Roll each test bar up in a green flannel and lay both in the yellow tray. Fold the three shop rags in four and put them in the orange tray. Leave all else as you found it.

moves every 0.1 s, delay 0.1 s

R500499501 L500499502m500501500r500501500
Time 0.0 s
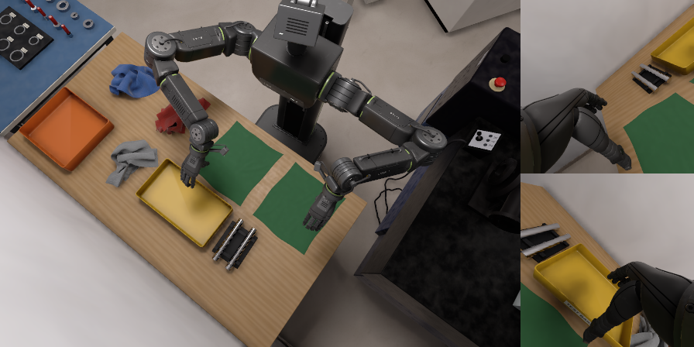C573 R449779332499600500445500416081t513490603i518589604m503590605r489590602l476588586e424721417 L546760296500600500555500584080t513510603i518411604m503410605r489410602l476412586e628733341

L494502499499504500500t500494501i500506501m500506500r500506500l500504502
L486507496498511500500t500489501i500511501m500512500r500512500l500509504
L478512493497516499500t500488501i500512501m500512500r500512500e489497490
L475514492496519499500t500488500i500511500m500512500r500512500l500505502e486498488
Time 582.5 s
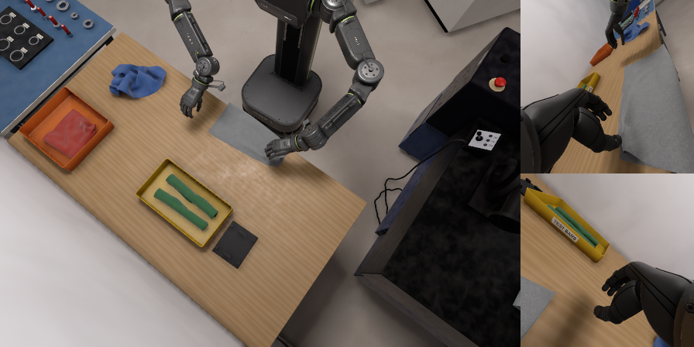C573 R437798403487598484438479424026t513520604i517559605m503559605r489559602l477561592e428736494 L518801363482598499598518503034t512484604i518437605m503437605r490437602l477435592e599753415

hold
hold
hold
R513505501502498499500 L503496508500497502500
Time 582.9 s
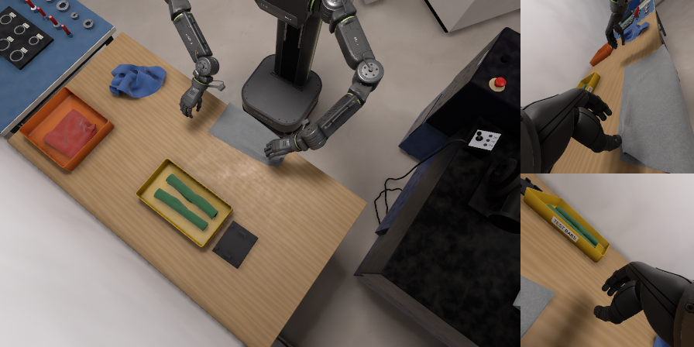C573 R437798403487598484438479424026t513520604i517559605m503559605r489559602l477561592e428736495 L518801363482598499598518503034t512484604i518437605m503437605r490437602l477435592e598753415

R525510501504496497500 L505494514500493504500
R534514502505494496500 L508493519499491506500
R537515502506494496500 L508492520499490507500
R537516502506494496500e513507486 L507492521499491507500
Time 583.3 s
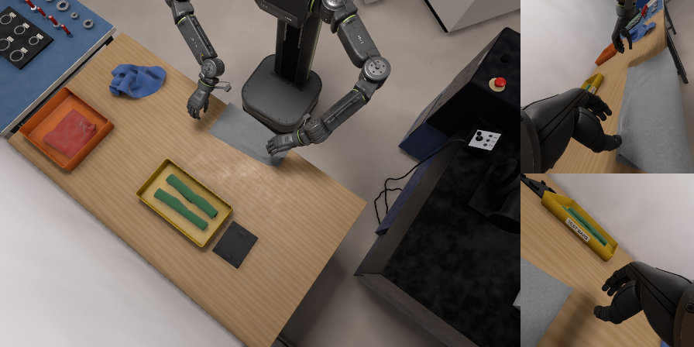C573 R447803403491599489442486420026t513520604i517559605m503559605r489559602l477561592e431738491 L520799368477597496596523512034t512484604i518437605m503437605r490437602l477435592e607752419

R536516501505495495500e514505486 L506492521500491507500
R531517501504496496500 L506493522499490507500
R526519501502498498500 L507495523499489508500
R522520501 L507496524498489508500
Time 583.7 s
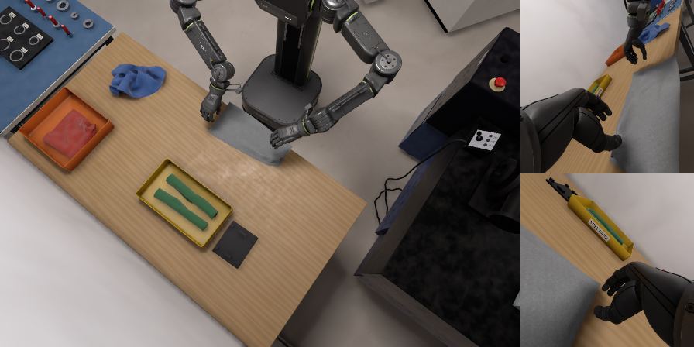C573 R458809403496600494445493417026t513520604i517559605m503559605r489559602l477561592e435740487 L522797375469595492592532523034t512484604i518437605m503437605r490437602l477435592e617751425

R520520501 L507496524498489508500
R514516501 L505497524497490508500
R506512501 L504498524497490508500
R501507501 L502499525497491508500
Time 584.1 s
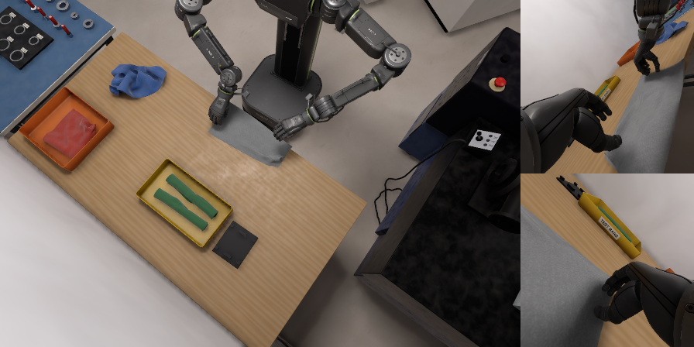C573 R464815403496600494445493417026t513520604i517559605m503559605r489559602l477561592e438744484 L524796382462591484585541534034t512484604i518437605m503437605r490437602l477435592e624751431

R500506501 L502499525497491508500
R500506502 L502500525497491508500
R500506502 L502500524497491508500
R501504503 L501502522496491508500
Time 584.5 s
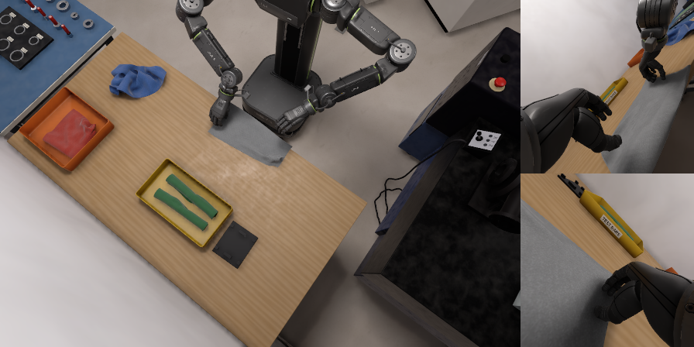C573 R464818403496600494445493417026t513520604i517559605m503559605r489559602l477561592e438746484 L525796390456587476576550541034t512484604i518437605m503437605r490437602l477435592e629752436

R502502505 L499502519495491508500
R503502507 L498503517494492508500
R503502508 L498503516494492508500
R504501508t500496501 L499503517495492508500
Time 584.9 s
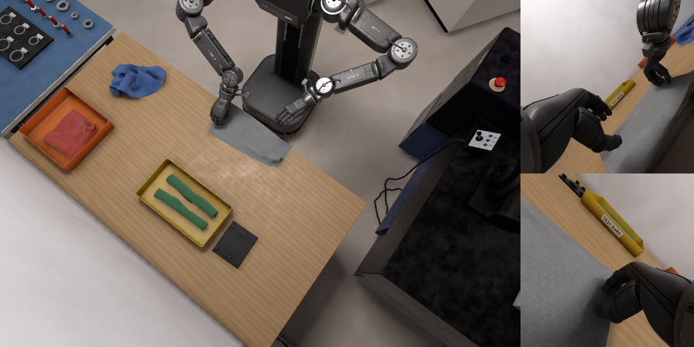C573 R465818405496600494445493417022t513524603i517559605m503559605r489559602l477561592e438746484 L525798395452581466567559545034t512484604i518437605m503437605r490437602l477435592e631753438

R504501508t500494501 L499503517495492508500
R504501508t500493502 L499504517495492507500
R504501508e500498500 L498504516494492507500
R504501508t500493502e500498500 L498504516494491507500
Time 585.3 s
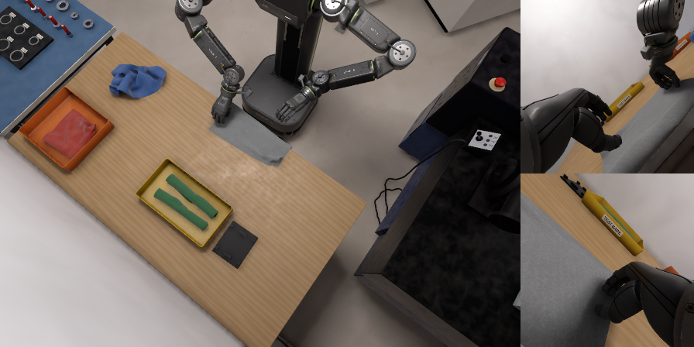C573 R466818407496600494445493417024t513523604i517559605m503559605r489559602l477561592e437745485 L525799400449574456557567547034t512484604i518437605m503437605r490437602l477435592e630755437

R503502508t500493501e500499500 L498504516495492507500
R502502506t500493501 L499503511497494505500
L499501507
Rt500493501
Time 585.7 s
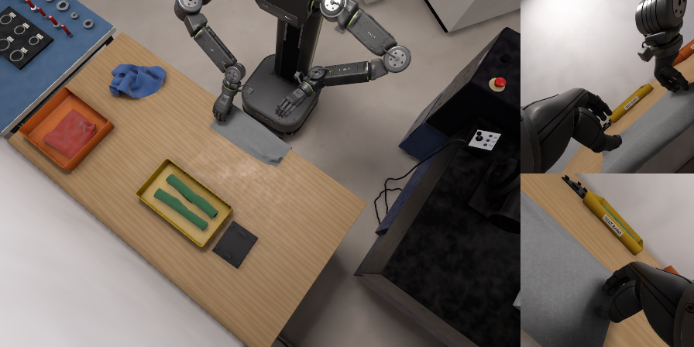C573 R467817408496600494445493417025t513521605i517559605m503559605r489559602l477561592e437744485 L524800404448568449548573548034t512484604i518437605m503437605r490437602l477435592e628758436

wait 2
Rt499493500
hold
L500500500
hold
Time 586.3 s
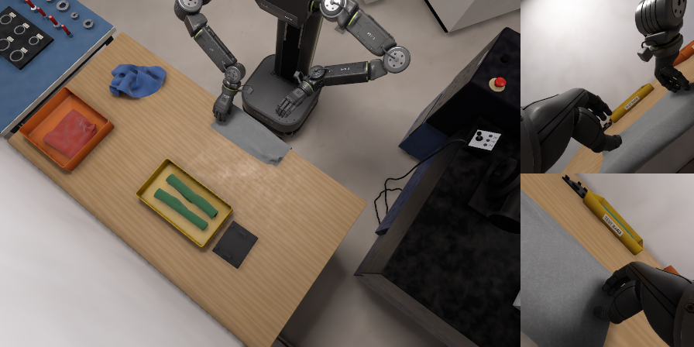C573 R467818408496600494445493417027t512519604i517559605m503559605r489559602l477561592e437744485 L524800404448568449548573548034t512484604i518437605m503437605r490437602l477435592e628758436

hold
hold
R499497502t500492501i500504500m500504500r500504500l500504500 L499499501
R499493502t500488500i500507500m500507500r500507500l500506500
R498488502t500488500l500506500
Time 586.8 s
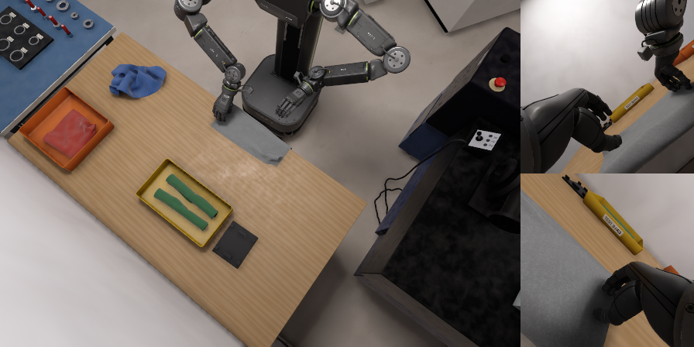C573 R467817409496600494445493417037t512512605i517562606m503562605r489563602l477565592e437744485 L524800404448568449548573548034t512484604i518437605m503437605r490437602l477435592e628759436

R497484502499500500500t500497500
R492476502496502498500t500504500
R486469503493504496500e486486514
R481464504491506494500t500504500e482484519 L500499501
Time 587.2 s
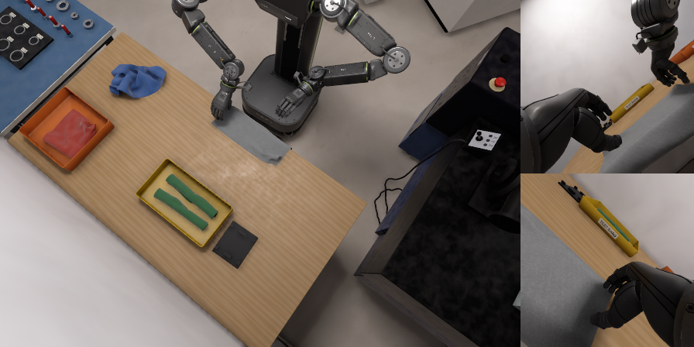C573 R465810409498600490443491418042t512511605i517566605m503565605r489566602l477568592e434740488 L524800404448568449548573548034t512484604i518437605m503437605r490437602l477435592e628759436

R479462504491506493500e481483522
R479462505490506493500e481486523
R480464504491506493500t500501500e483488522
R486474503493505495500
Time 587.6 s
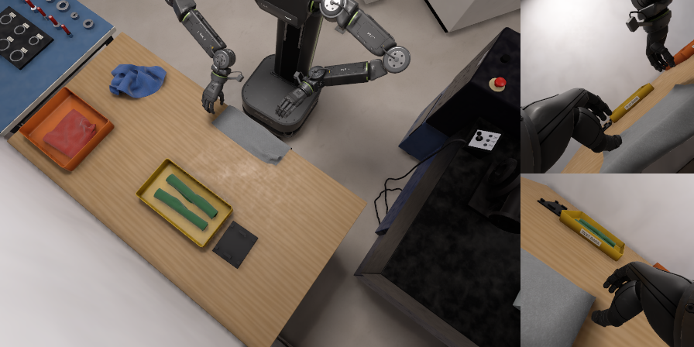C573 R459798409504598480437487423041t512512605i517566605m503565605r489566602l477568592e429736494 L524800404448568449548573548034t512484604i518437605m503437605r490437602l477435592e628758436

hold
R498495502
R500498501500500500500
hold
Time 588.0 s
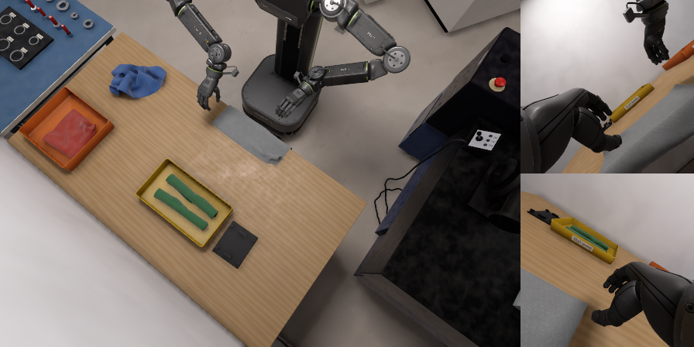C573 R456793410507597476434486426040t512513605i517566605m503566605r489566602l477568592e426734498 L524800404448568449548573548034t512484604i518437605m503437605r490437602l477435592e628758436

hold
B500496500
B498486500
B496472500
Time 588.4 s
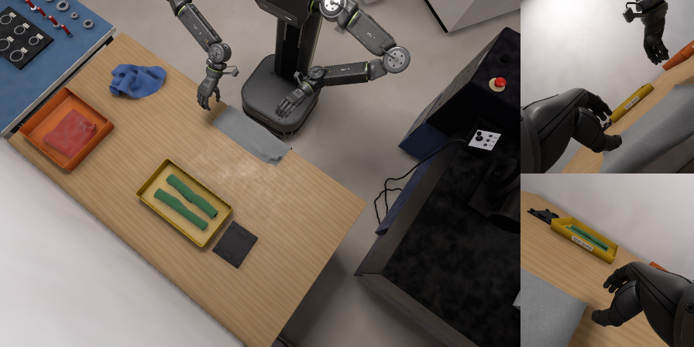C573 R455793410506597477435486426040t512513605i517566605m503566605r489566602l477568592e424734500 L523800405448568449548573549034t512484604i518437605m503437605r490437602l477435592e626758437

B495458500
R496499505 B494448500
B494444500
B494444500
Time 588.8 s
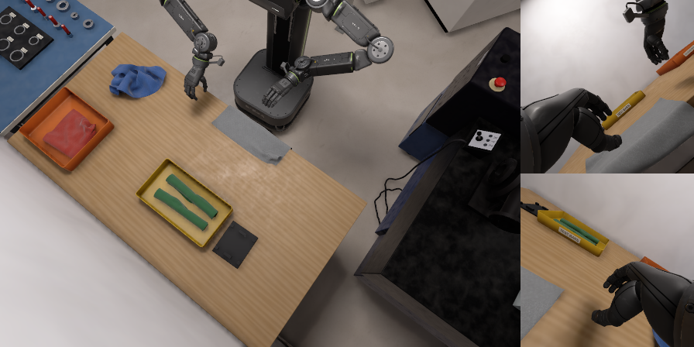C573 R437793426507597476434486426040t512513605i517566605m503566605r489566602l477568592e407734514 L505800420448568449548573548034t512484604i518437605m503437605r490437602l477435592e610759451

B494448500
B494457500
B496470500
B498484500
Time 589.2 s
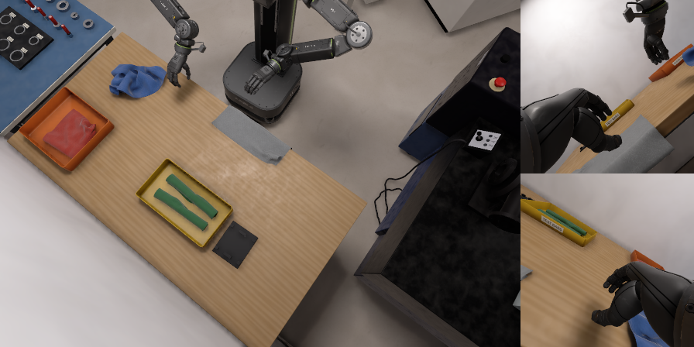C573 R423793437507597476435486426040t512513605i517566605m503566605r489566602l477568592e395734524 L491800431448568449548573548034t512484604i518437605m503437605r490437602l477435592e598758462

hold
hold
hold
hold
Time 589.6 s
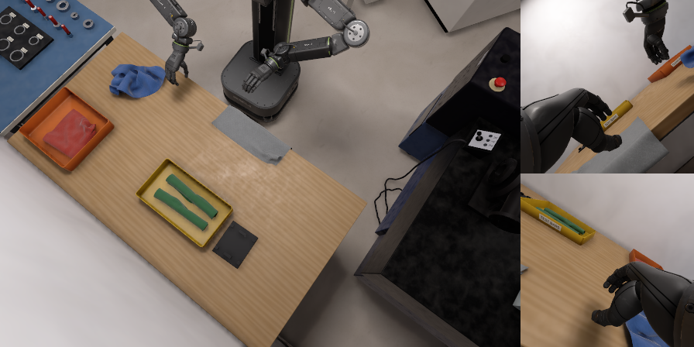C573 R423793438506597476435486426040t512513605i517566605m503566605r489566602l477568592e392734526 L491800432448568449548573549034t512484604i518437605m503437605r490437602l477435592e594758464

hold
hold
hold
L500501501499499500500t500501500i500499500m500499500r500499500l500499500
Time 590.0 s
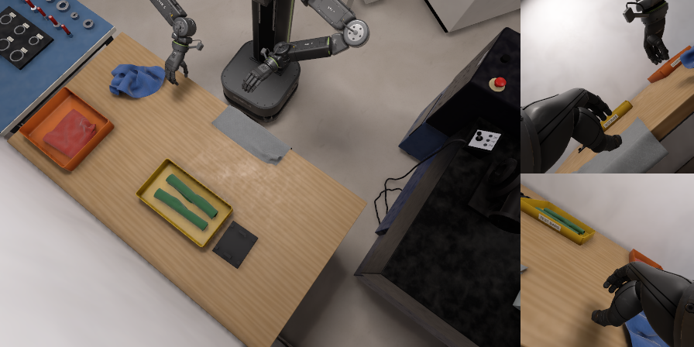C573 R422793438506597476435486426040t512513605i517566605m503566605r489566602l477568592e392734526 L490800432448568449548573548034t512484604i518437605m503437605r490437602l477435592e594758464

L497506503495496502500t500506500i500494500m500493500r500493500l500494500
L494512505491492505500t500512500i500488500m500488500r500488500l500488500
L491517506488489507500t500516500i500484500m500484500r500485500l500486498
L490518507487488508500t500515500i500486500m500486500r500486500l500488496
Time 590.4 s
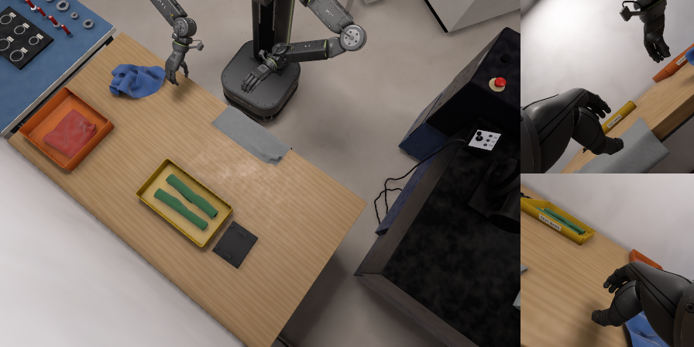C573 R422793438506597476435486426040t512513605i517566605m503566605r489566602l477568592e392734526 L489803433449561439541579545056t512495605i518426605m503426606r490426602l476423591e590765461

L490518507486488508500
L490518508486488508500e472548499
L490518508486488507500e479559516
L490519507487487507500e484566531
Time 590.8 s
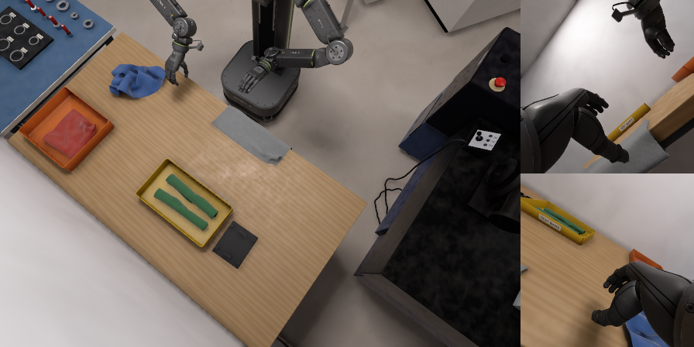C573 R422793438506597476435486426040t512513605i517566605m503566605r489566602l477568592e392734526 L486808434453547425529588537074t512504604i518417605m503417606r490417602l477420590e582776458

L492519506487486507500e484566540
L493519505487487508500e482560542
L493518502488489507500e480548537
L493517500490491505500e480537530
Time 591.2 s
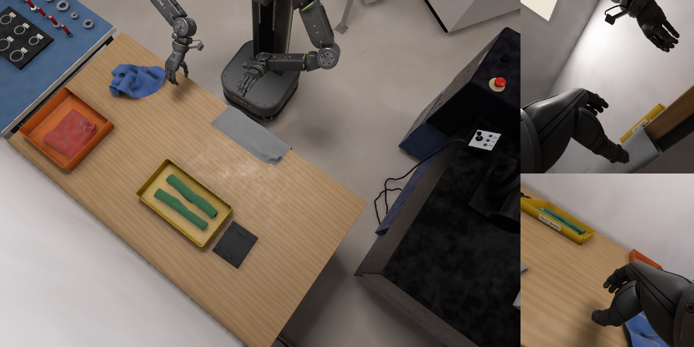C573 R422793438506597476435486426040t512513605i517566605m503566605r489566602l477568592e392734526 L483815435463528412514596525074t512504604i518417605m503417606r490417602l477419589e574802473

L492516498492492504500e479529524
L492515497493493504500e478526522
L492515496493493504500e477524522
L492515496493493504500e476523523
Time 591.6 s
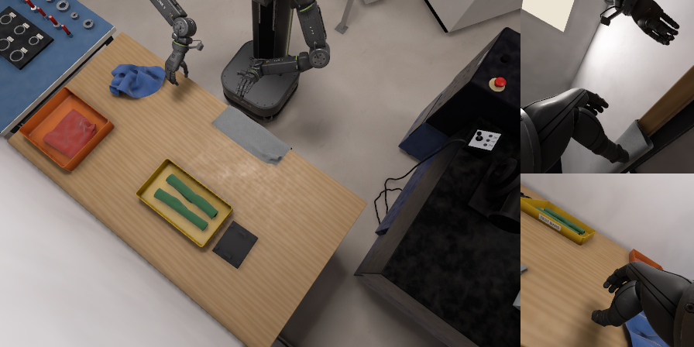C573 R422793438506597476435486426040t512513605i517566605m503566605r489566602l477568592e392734526 L480820434470518406507598516074t512504604i518417605m503417606r490417602l477419589e567811482

L492515496493493504500e474522524
L493514497493494504500e474519523
L495510499e482513516
L498504500498498501500
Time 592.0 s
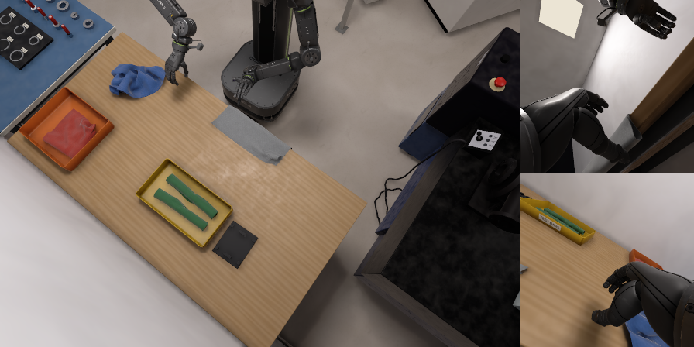C573 R422793438507597476435486426040t512513605i517566605m503566605r489566602l477568592e392734526 L478825432476509403502600509074t512504604i518417605m503417606r490417602l477419589e559818489

hold
hold
L500500501
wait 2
L498500494e496501502
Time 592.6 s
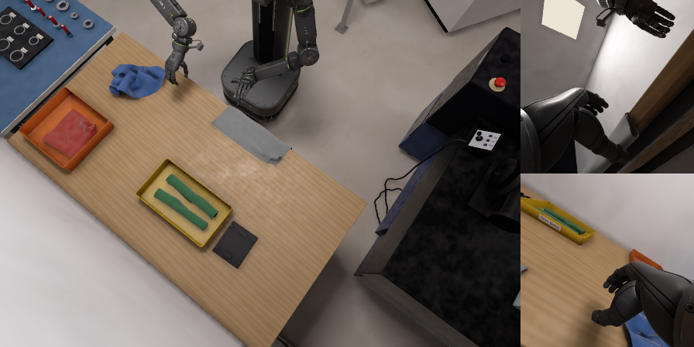C573 R422793438507597476435486426040t512513605i517566605m503566605r489566602l477568592e392734526 L478826432477509403502600509074t512504604i518417605m503417606r490417602l477419589e558819490

L497500488e492503505
L496501483e489505506
L495501482e488505507
L494500483e487505506
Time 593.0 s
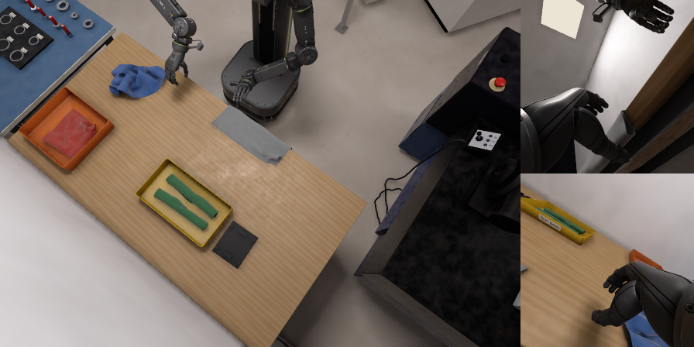C573 R422793438507597476435486426040t512513605i517566605m503566605r489566602l477568592e392734526 L476826427477509403502600508074t512504604i518417605m503417606r490417602l477419589e555820492

L494499484e486505506
L494499484e486505506
L494498485e486504505
L496496490e491503503
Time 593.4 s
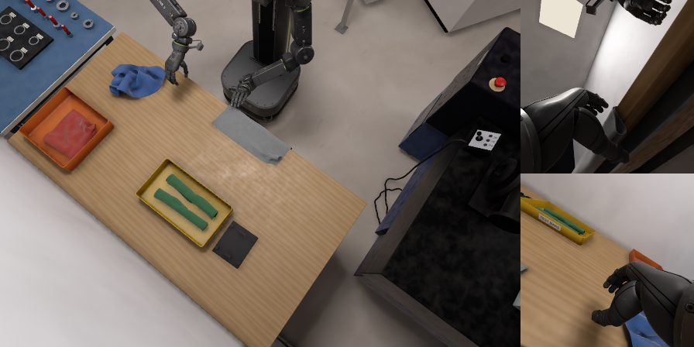C573 R422793438507597476435486426040t512513605i517566605m503566605r489566602l477568592e392734526 L474826421477509403502600508074t512504604i518417605m503417606r490417602l477419589e550822494

L499493496e497501502
L500491501
L501490502
L502491504
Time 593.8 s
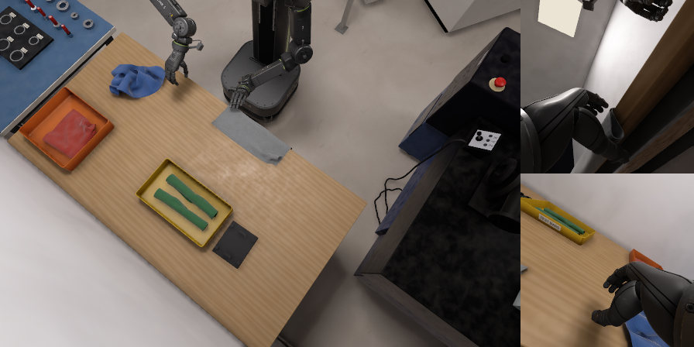C573 R422793438507597476435486426040t512513605i517566605m503566605r489566602l477568592e392734526 L474824420477509403502600509074t512504604i518417605m503417606r490417602l477419589e550822494

L503492505
L504493507
L505494507
L505493507
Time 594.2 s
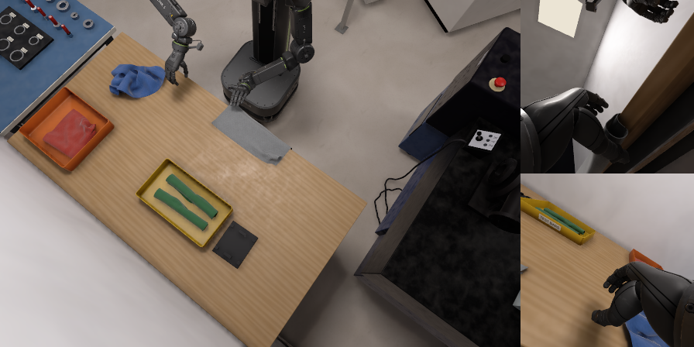C573 R422793438507597476435486426040t512513605i517566605m503566605r489566602l477568592e392734526 L475821421477509403502600509074t512504604i518417605m503417606r490417602l477419589e553822496

L504493506
L504492506
L504492507
L505491507
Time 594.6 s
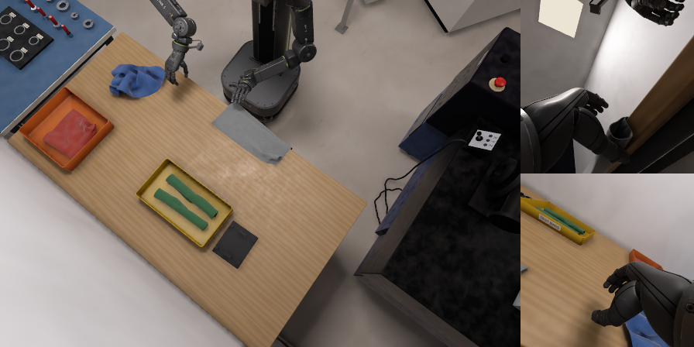C573 R422793438507597476435486426040t512513605i517566605m503566605r489566602l477568592e392734526 L476819423477509403502600509074t512504604i518417605m503417606r490417602l477419589e554822496

L505490507
L505490507
L504490507
L503493505
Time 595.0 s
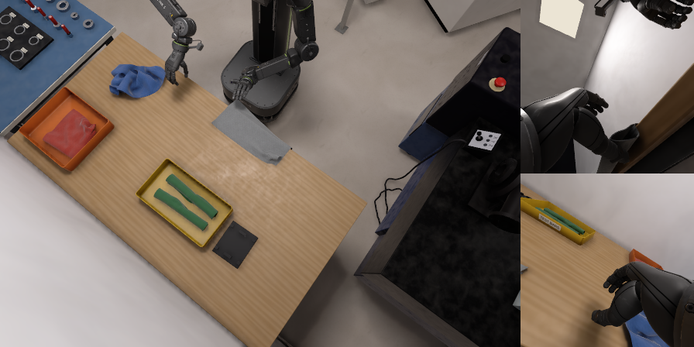C573 R422793438507597476435486426040t512513605i517566605m503566605r489566602l477568592e392734526 L478816425477509403502600509074t512504604i518417605m503417606r490417602l477419589e557821498

hold
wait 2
Lt500497500i500503500m500502500r500503500l500503501
Lt500495500i500505500m500504500r500505500l500505502
Lt500495500i500505500m500504500r500505500l500506502
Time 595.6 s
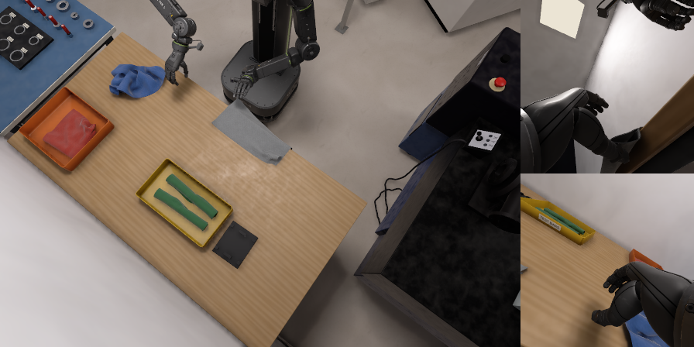C573 R422793438507597476435486426040t512513605i517566605m503566605r489566602l477568592e392734526 L478815426477509403502600509073t512504604i518418605m503418606r490417602l477421590e558821498

Lt500495500i500505500m500505500r500505500l499505501
Lt500495500i500505500m500505500r500505500l499503500
Lt500495500i500505500m500505500r500505500l499501499
Lt500495500i500505500m500505500r500505500l499498499
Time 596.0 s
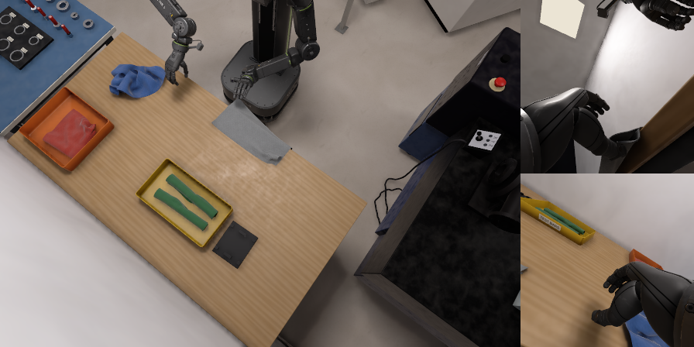C573 R422793438507597476435486426040t512513605i517566605m503566605r489566602l477568592e392734526 L478815426477509403502600509060t513497604i518425605m503423606r490424602l478431593e558821498

Lt500495500i500505500m500505500r500505500l499498498
Lt500495500i500505500m500505500r500505500
Lt500495500i500505500m500505500r500505500l500496499
Lt500495500i500505500m500505500r500505500l500494499
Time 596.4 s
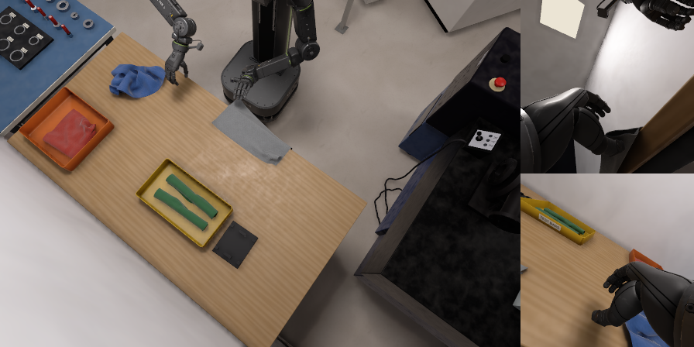C573 R422793438507597476435486426040t512513605i517566605m503566605r489566602l477568592e392734526 L478815426477509403502600509048t513492604i518431605m503430606r490430602l477431592e558821498

Lt500496500i500505500m500505500r500505500
Lt500496500i500505500m500506500r500505500
Lt500496500i500505500m500506500r500505500
Lt500496500i500505500m500506500r500505500
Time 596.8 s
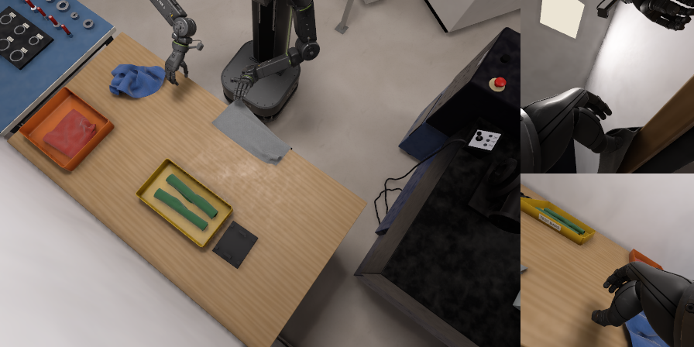C573 R422793438507597476435486426040t512513605i517566605m503566605r489566602l477568592e392734526 L478815426477509403502600509036t513486605i518438605m503437606r490437602l477425591e558821498

Lt500496500i500505500m500506500r500505500
Lt500496500i500505500m500506500r500505500
Lt500496500i500505500m500506500r500505500
Lt500496500i500505500m500506500r500505500
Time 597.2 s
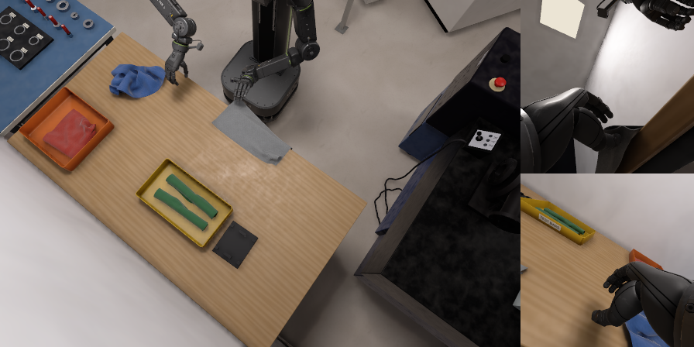C573 R422793438507597476435486426040t512513605i517566605m503566605r489566602l477568592e392734526 L478815426477509403502600509024t513482605i518444605m503444606r490443602l477425591e558821498

Lt500496500i500506500m500506500r500505500
Lt500495500i500506500m500506500r500505500
Lt500495500i500506500m500506500r500505500
Lt500496500i500506500m500506500r500505500
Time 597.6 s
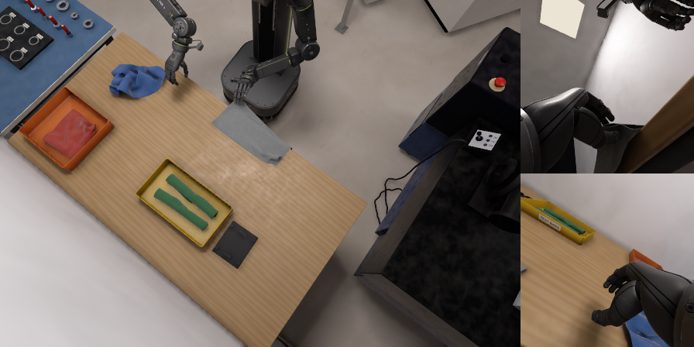C573 R422793438507597476435486426040t512513605i517566605m503566605r489566602l477568592e392734526 L478815426477509403502600509012t513477605i518451606m503452606r490449602l477425591e558821498

Lt500495500i500506500m500506500r500505500
Lt500495500i500506499m500506499r500505500
Lt500495500i500507498m500506499r500505500
Lt500495499r500505500
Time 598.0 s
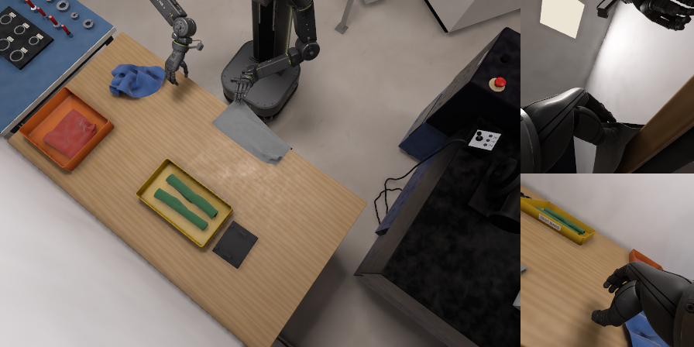C573 R422793438507597476435486426040t512513605i517566605m503566605r489566602l477568592e392734526 L478815426477509403502600509001t513472605i518457606m503459606r490455602l477425591e558821498

Lt500493499r500505500
Lt501491497i499503499r500504500l500501500
Lt502476490i498511495m501508495l500502501
Lt505464481i497519490m502512493l500503501
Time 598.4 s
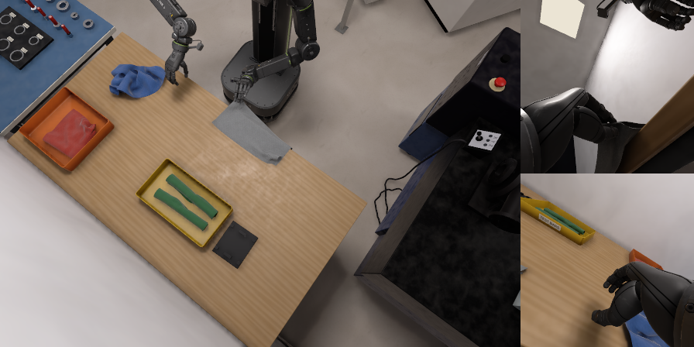C573 R422793438507597476435486426040t512513605i517566605m503566605r489566602l477568592e392734526 L478815426477509403502600509000t513471605i518458605m503459606r490461602l477426592e558821498

Lt506461476i498522488m502513492
Lt506461477l500501500
hold
hold
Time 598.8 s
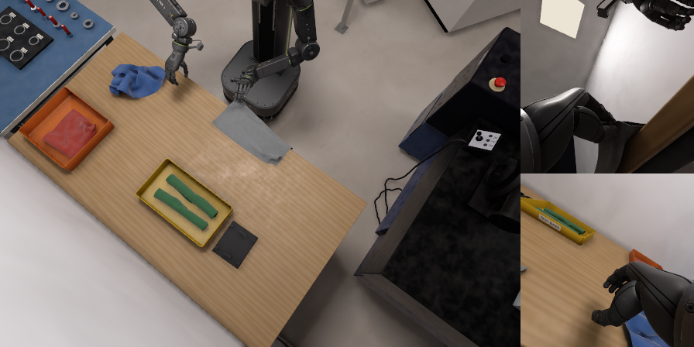C573 R422793438507597476435486426040t512513605i517566605m503566605r489566602l477568592e392734526 L478815426477509403502600509000t513469605i518457606m503460606r490462602l477428592e558821498

hold
Ll500501500
L500500501
L500501501
hold
L501502501
L501502501l500501500
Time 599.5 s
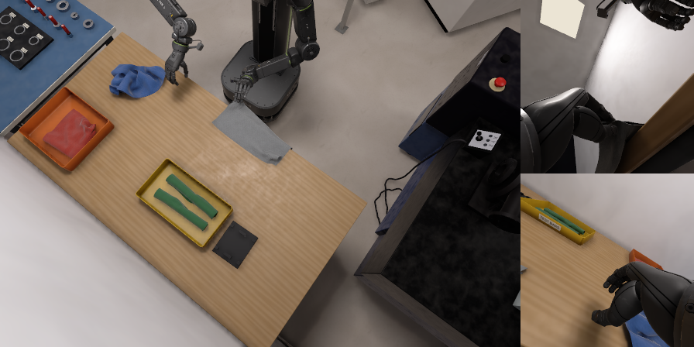C573 R422793438507597476435486426040t512513605i517566605m503566605r489566602l477568592e392734526 L478815426477509403502600509000t513469605i517457606m504460606r490462602l477429592e558821498

L501502501
L500502501
L500502501
hold
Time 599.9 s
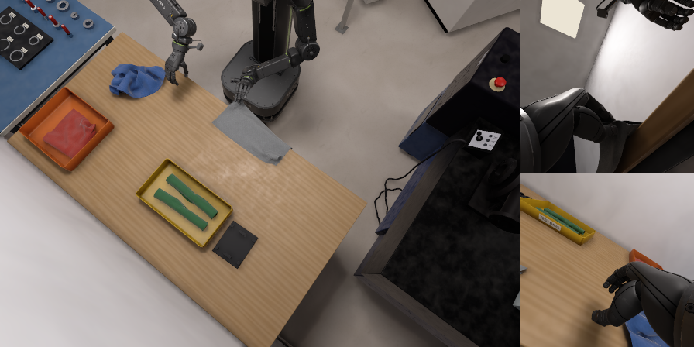C573 R422793438507597476435486426040t512513605i517566605m503566605r489566602l477568592e392734526 L478816426477509403502600509000t513469605i517457606m504460606r490462602l477430592e558821498

L501501501
L501501501
L501502501
L500502501
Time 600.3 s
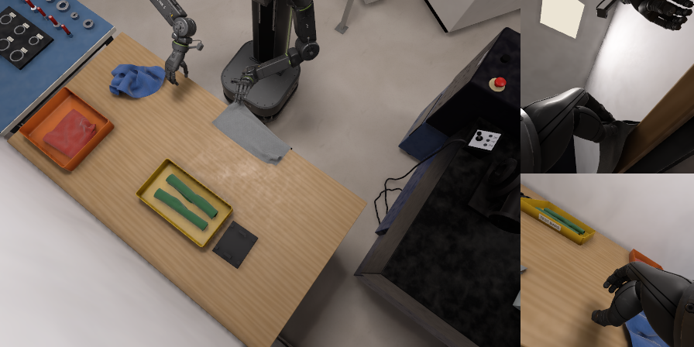C573 R422793438507597476435486426040t512513605i517566605m503566605r489566602l477568592e392734526 L478817426477509403502600509000t513469605i517457606m504460606r490462602l477430592e558821498

L500502501
L500502502
L501502502
L501502501
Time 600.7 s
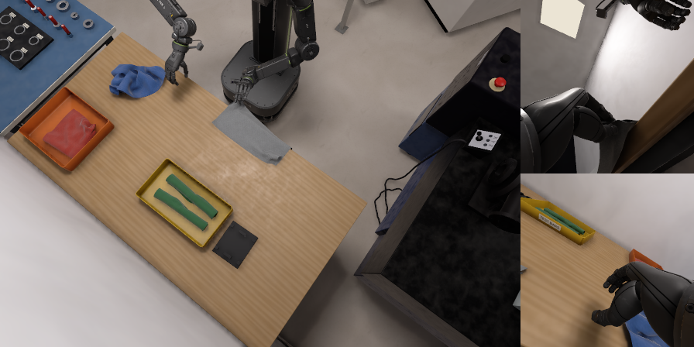C573 R422793438507597476435486426040t512513605i517566605m503566605r489566602l477568592e392734526 L478818426477509403502600509000t513469605i517457606m504460606r490462602l477430592e558821498

L501502501
hold
L500501501
L500501501
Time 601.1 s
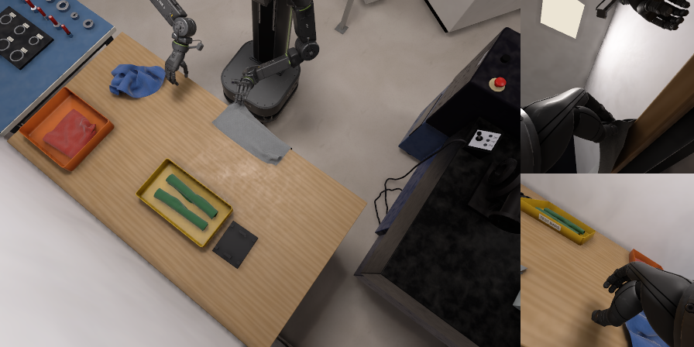C573 R422793438507597476435486426040t512513605i517566605m503566605r489566602l477568592e392734526 L478819427477509403502600509000t513469605i517457606m504460606r490462602l477430592e558821499

hold
hold
hold
hold
R497498501498501497500t500495500i500505500m500505500r500505500l500503500 L500493500503501499500
